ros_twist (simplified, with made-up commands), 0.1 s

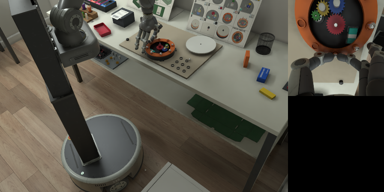R 522 121 896, 0 0 -100, -94 -35 0, 8, tips 0 -18 158, 30 96 176, 0 13 161, -30 94 176. Base. Camera -29 -1152 1847, 24 65 -72, 90 -43 -9

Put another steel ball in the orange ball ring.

twist: {linear: {x: 0.000, y: 0.000, z: 0.000}, angular: {x: 0.00, y: 0.00, z: 0.00}}
gripper: {position: 0.000}
thumb: {thumb_x: 0.000, thumb_y: 0.000, thumb_z: 0.000}
index: {index_x: 0.000, index_y: -0.014, index_z: 0.001}
middle: {middle_x: 0.000, middle_y: 0.011, middle_z: 0.016}
ring: {ring_x: 0.000, ring_y: 0.000, ring_z: 0.000}
cmd_vel: {linear: {x: 0.000, y: 0.000}, angular: {z: 0.00}}
